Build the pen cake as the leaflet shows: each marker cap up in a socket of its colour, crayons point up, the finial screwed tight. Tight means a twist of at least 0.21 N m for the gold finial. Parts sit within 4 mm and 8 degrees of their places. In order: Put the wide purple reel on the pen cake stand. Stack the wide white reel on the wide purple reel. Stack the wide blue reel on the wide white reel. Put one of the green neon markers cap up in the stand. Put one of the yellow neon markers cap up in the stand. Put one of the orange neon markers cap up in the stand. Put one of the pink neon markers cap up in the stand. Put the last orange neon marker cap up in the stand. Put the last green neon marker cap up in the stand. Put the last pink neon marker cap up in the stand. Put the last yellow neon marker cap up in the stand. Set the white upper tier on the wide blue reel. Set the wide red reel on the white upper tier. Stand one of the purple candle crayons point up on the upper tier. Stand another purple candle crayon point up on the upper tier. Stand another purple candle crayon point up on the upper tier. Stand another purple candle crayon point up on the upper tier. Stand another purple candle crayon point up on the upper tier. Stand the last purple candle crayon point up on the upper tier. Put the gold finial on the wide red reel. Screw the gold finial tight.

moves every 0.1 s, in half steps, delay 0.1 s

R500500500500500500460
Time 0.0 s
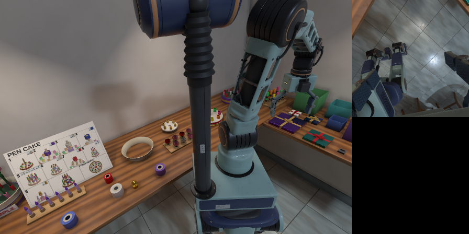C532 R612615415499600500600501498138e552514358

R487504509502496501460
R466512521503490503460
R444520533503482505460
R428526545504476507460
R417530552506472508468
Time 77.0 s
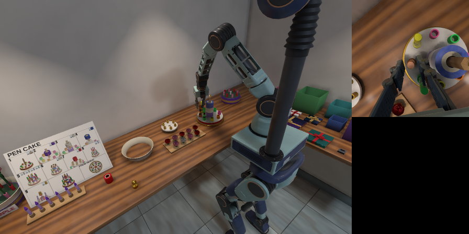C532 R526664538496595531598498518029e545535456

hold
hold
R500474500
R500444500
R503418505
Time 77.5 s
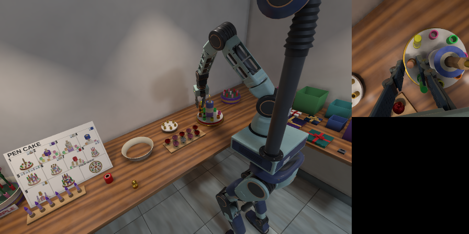C532 R526658538496595531598498518029e547532453

R512408516500502500505
R530418538500506500500
R548440556498508499500
R568472565498510499500
R584496559500512500500
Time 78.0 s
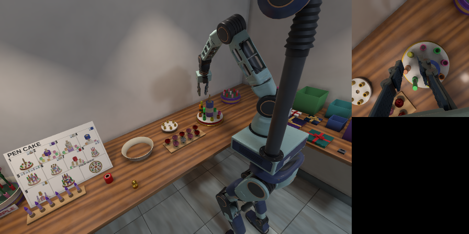C532 R536640549497595531599499513034e554528454

R597506544500512500500
R603506532500512500500
R608504524502512499500
R605504519502512499500e528498519
R608506516500512500500e527500521
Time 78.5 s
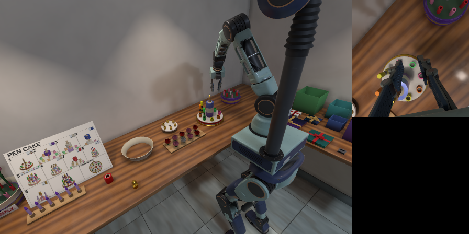C532 R564641558501595531600499501034e563528462

R609506514500512500500
R607506512500512500500
R605504511500512500500
R607504512500512500500
R608506510501512498500
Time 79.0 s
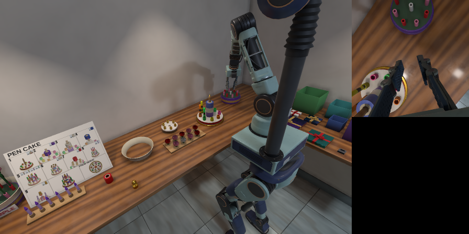C532 R594642562503595531599500490034e573528469

R608506508501512498500
R606504509500512500500
R606504507500512500500
R610504509500512500500
R610506509500512500500
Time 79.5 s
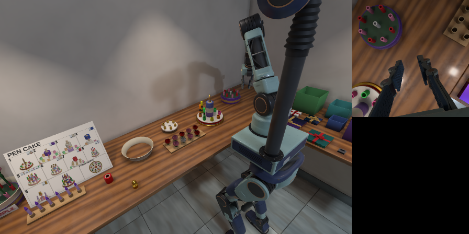C532 R624644565506595530598500479034e585531477

R606506507501512498500
R608504508501512498500
R606504507500510500500e543528532
R608504508500512500500
R606506507501512498500
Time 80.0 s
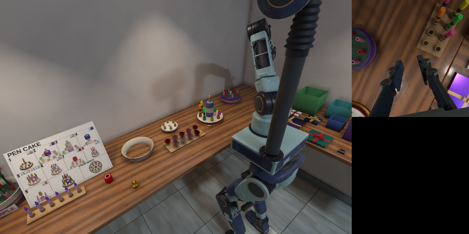C532 R654645568509595529595500468034e598539486

R606508507502512499500
R606514507502512501500
R602528508500510500500
R586544507501508498500
R553552504501506498500
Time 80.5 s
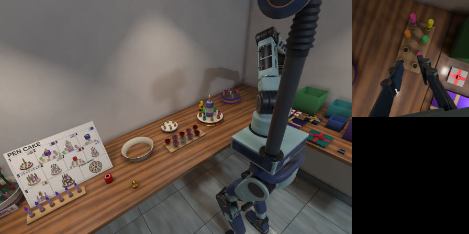C532 R682652570512595527591500459034e614551494

R522548503
R504528501
hold
hold
hold
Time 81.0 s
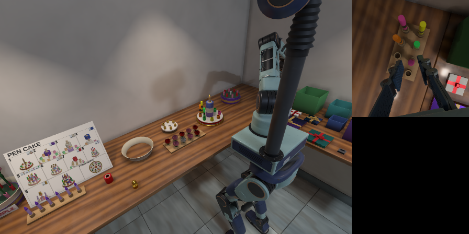C532 R684658570513595528591500458034e617555496

R500502500
R499502502
R499502502
hold
hold
hold
